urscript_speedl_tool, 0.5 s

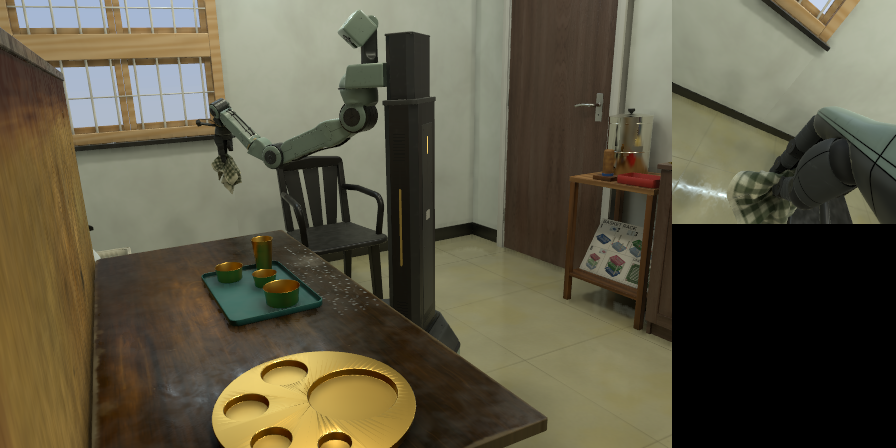R -536 289 2386, 0 100 0, -13 0 99, 0, tips 16 45 149, 29 58 149, 9 64 150, -14 52 68. Base. Camera 1185, -1 25 97, 100 5 0

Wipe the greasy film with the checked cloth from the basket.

speedl(in_tool([-0.003, 0.003, -0.001, 0.00, 0.00, 0.00]), a=5)
rq_move(255)
set_thumb([0.000, 0.000, 0.000])
set_index([0.000, 0.000, 0.000])
set_middle([0.000, 0.000, 0.000])
set_ring([0.000, 0.000, 0.000])
set_base([-0.032, -0.001, 0.076])
